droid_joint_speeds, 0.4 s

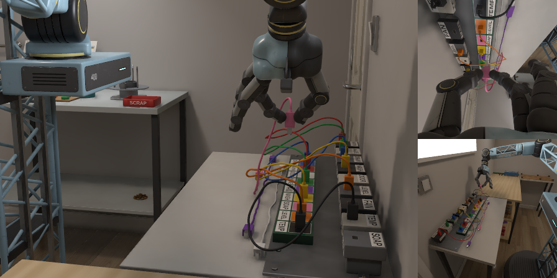R joints 81 74 80 91 139 -77 2, 645 -304 224, 2 54 -84, -100 3 -1, 12, tips 0 -21 176, 30 94 177, 0 14 178, -30 94 177. Torso joints 598. Base. Camera 673 -1274 394, -17 96 -22, 98 18 0

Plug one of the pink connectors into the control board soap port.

[-0.09, 0.37, -0.09, -0.11, 0.07, 0.09, -0.13, 1.00, 0.000, -0.014, 0.005, 0.000, 0.000, 0.000, 0.000, 0.024, 0.012, 0.000, 0.000, 0.000, 0.000, 0.000, 0.000, 0.000]
